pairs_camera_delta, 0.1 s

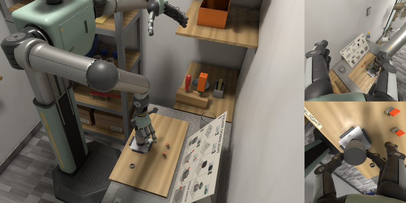R -55 157 1264, -3 72 69, 65 54 -53, 52, tips 0 -36 145, 23 78 145, 0 33 146, -23 78 145. L 64 -304 1032, 39 87 -31, -92 35 -17, 126, tips 0 76 145, 23 -74 147, 0 -74 147, -23 -74 147. Camera 1085, 2 -73 -69

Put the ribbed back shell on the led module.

R: position x=+0 y=+1 z=+1 grip=-15 thumb thumb_x=+0 thumb_y=+12 thumb_z=-2 index index_x=+0 index_y=+0 index_z=+0 middle middle_x=+0 middle_y=-17 middle_z=-4 ring ring_x=+0 ring_y=+0 ring_z=+0 | L: position x=+0 y=+0 z=+0 rotation rx=+0.0 ry=+0.0 rz=-0.1
